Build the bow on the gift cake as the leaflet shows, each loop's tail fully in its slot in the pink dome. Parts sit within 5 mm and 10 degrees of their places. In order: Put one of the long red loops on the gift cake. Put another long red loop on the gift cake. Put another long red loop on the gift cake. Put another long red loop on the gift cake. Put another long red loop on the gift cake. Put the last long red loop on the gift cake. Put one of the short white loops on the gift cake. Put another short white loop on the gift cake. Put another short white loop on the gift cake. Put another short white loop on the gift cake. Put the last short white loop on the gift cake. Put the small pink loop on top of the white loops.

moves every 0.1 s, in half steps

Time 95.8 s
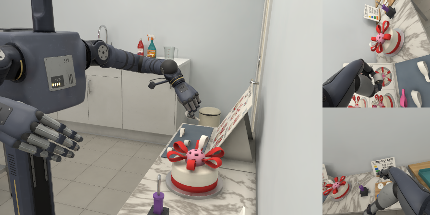C517 R448557387544564563582500443096t515488623i521606624m504606625r487607622l472604602e330529393 L533593534543590508480501598001t515466624i516444626m507456570r491460562l479460556e476557626

L467470412495560519500
L468472408497562520500
L469478406500562518500
L473482405502562519500
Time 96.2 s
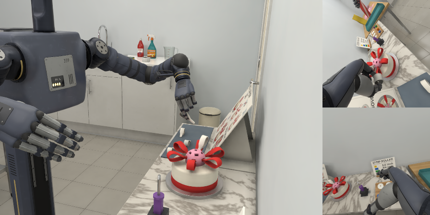C517 R448557387544564563582500443096t515488623i521606624m504606625r487607622l472604602e330529393 L525588515530595491524502597001t515466624i516444626m507456570r491460562l479460556e488569608

L480494403506560518500
L487508400508560516500
L496524411508556516500
L507536428507550514500
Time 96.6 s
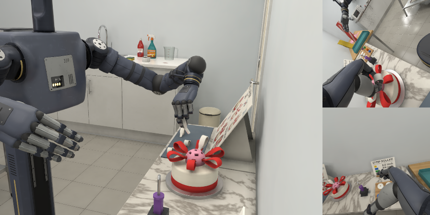C517 R448557387544564563582500443096t515488623i521606624m504606625r487607622l472604602e330529393 L521590494512598487563503578001t515466624i516444626m507456570r491460562l479460556e500574580

L510540449506538510500
L512538468505524505500
L510526484502510500500
hold
